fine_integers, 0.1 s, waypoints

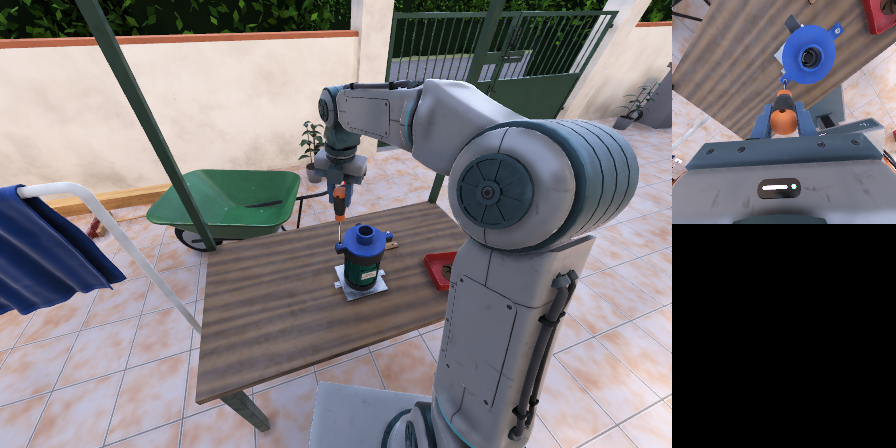R 500 209 384, 4 1 -100, -24 -97 -2, 31. Base. Head 7 42. Camera 6 160 751, 73 9 -67, 12 -99 0
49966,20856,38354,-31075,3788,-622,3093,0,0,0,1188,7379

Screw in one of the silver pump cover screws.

50123,21052,38069,-27802,14445,-590,0,-6,0,3,1164,7382
